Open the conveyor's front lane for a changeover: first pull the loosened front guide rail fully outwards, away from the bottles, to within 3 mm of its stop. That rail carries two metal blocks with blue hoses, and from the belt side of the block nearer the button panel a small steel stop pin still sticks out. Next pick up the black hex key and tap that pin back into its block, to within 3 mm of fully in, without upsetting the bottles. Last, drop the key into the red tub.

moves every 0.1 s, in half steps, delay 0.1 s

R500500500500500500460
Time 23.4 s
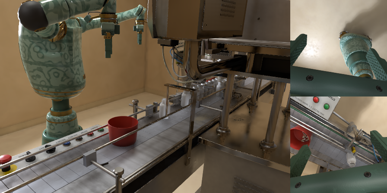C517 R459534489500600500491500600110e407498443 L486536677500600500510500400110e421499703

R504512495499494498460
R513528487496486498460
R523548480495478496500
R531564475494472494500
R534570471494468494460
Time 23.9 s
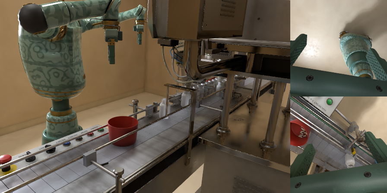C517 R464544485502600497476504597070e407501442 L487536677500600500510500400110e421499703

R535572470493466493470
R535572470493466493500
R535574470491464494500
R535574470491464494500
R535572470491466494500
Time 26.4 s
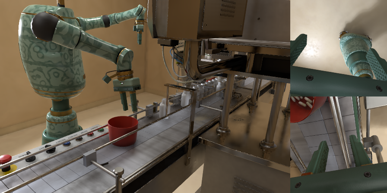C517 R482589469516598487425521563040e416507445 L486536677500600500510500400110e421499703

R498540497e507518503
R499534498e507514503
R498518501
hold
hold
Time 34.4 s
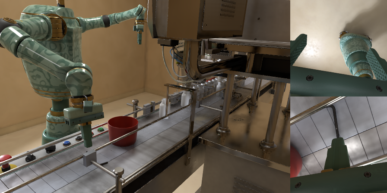C517 R453596411511598486422500438000e385511440 L487536677500600500510500400110e421499703

hold
R508510490505506504526
R517522479510514508500
R519526478512514507500
R515524483508512505500
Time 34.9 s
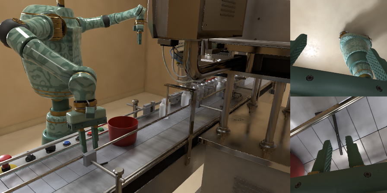C517 R456600408506599491417500444026e394512440 L487536677500600500510500400110e421499703

R505520490504506502500
R500520496
R499522498
R500520500
R500500500
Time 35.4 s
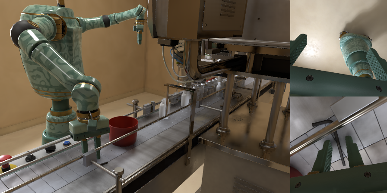C517 R456604406505600493416500446026e400512441 L487536677500600500510500400110e421499703

hold
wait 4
R498504501
R498510501
hold
hold
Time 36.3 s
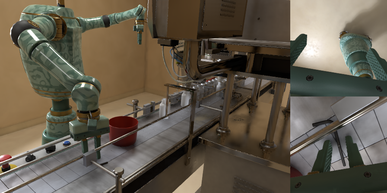C517 R456604406505600492416500446026e401512441 L486536677500600500510500400110e421499703

hold
R498510501503500501474
hold
R498510501500500500500
R503510501
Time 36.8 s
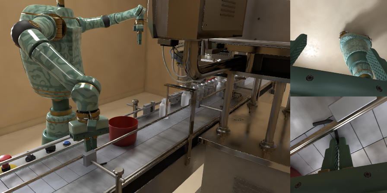C517 R456604406504600493416500446004e401512441 L486536677500600500510500400110e421499703

hold
hold
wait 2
R500500500
R498492501
R493482504500498500500
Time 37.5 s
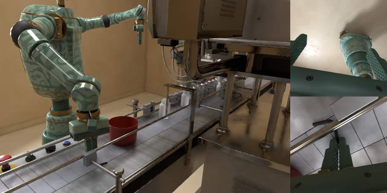C517 R456604406504600493416500446004e400512441 L487536677500600500510500400110e421499703

R489474509500494500500
R483470518500490500500
R479468523500486500500
R485454521498488497500
R496438519496490493500
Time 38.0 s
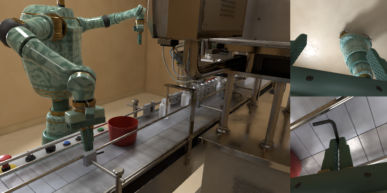C517 R452595411507599492421500439004e388511440 L487536677500600500510500400110e421499703

R504430521494490494500
R511430528495492492500
R527444549497494485500e471504502
R543460570502494477500
R553472585504494473500
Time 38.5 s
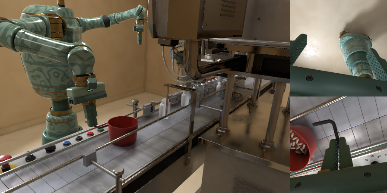C517 R458579422520597489426508433004e378511441 L486536677500600500510500400110e421499703

R556482590504494473500
R557490592505496475500
R560492592505496475500e517508496
R564494592504496473500e528508496
R568496590504496473500e540502496
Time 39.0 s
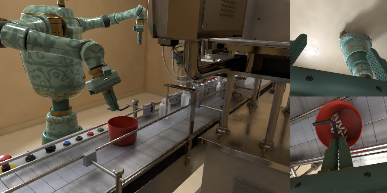C517 R475575447543590493433527431004e381511440 L486536677500600500510500400110e421499703

R566500588504496476500e550500496 Le499500498
R565500586504496476500
R568498587504496476500
R570496586504496476500
R572496585503496475500e580494510
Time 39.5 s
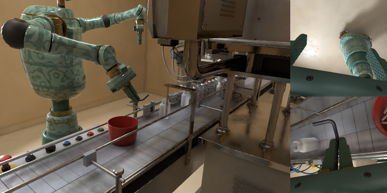C517 R494575471562578498444543430004e398511440 L486536677500600500510500400110e421499703

R573496584501496473500e588494515
R574496581503496475500e588496522
R569496574504496476500e584500527
R556496561503496479500e567506526
R540496543502498484500
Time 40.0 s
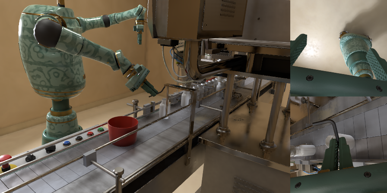C517 R512574491578562502457556429004e420511446 L487537677500600500510500400110e421499703

R520498523
R506498506500500496500
hold
R499500498500500500500
hold
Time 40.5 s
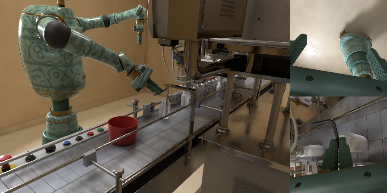C517 R515573494581559503460558429004e423512448 L486536677500600500510500400110e421498703

hold
hold
R498498501
R503500508502504499500
R513502520502512496500
R524508534503522491500
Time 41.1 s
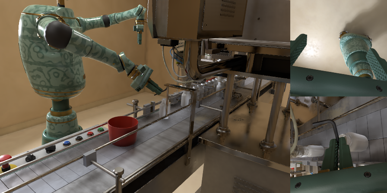C517 R516574496581558500458559431004e426512449 L486536677500600500510500400110e421498703

R531512544504530488500
R534516545503532486500
R533522540497532485500
R530526535493530485500
R528524532492528488500
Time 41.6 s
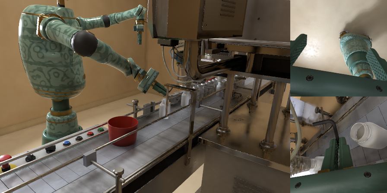C517 R526579507585547476448565445004e445522465 L487536677500600500510500400110e421498703

R526524529496524493500
R527524528498518497500
R530524528499514498500
R530524528500512500500e529518560
R530522528506506501500e523508547
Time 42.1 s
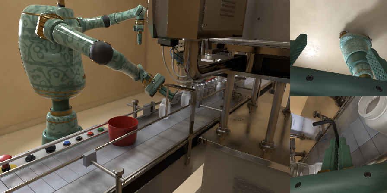C517 R534586515581544461441566453004e455530482 L487536677500600500510500400110e421498703

R530518524512496507500
R531514523519486514500
R534512523523482516500
R534514523524480515500
R535512525524480515500
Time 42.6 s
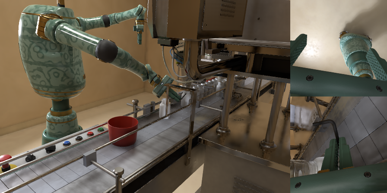C517 R543591521578558477438566458004e457528486 L487536677500600500510500400110e421498703

R530510524521482515500
R522506519516484511500
R514502510510490505500
R505500504506496501500
R500498500
